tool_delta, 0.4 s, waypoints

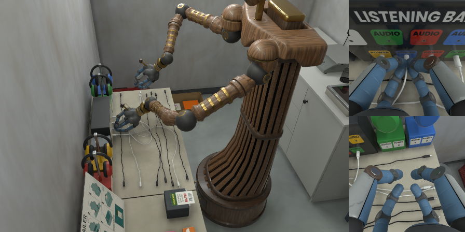R -240 1207 1834, -71 70 1, 51 50 70, 30, tips 0 -25 179, 25 0 179, 0 25 179, -25 0 179. L -358 1329 1509, -80 60 -12, -52 -57 63, 4, tips 0 10 177, 9 -1 176, 2 -14 179, -13 1 178. Base. Camera 1381, 0 63 77, 100 -1 0

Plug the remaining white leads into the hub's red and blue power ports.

R500500501500500501499t500499501i500500500m500500500r500500500 L506504508499501500496t500498499i497501498m499509496r508499496 B500500500
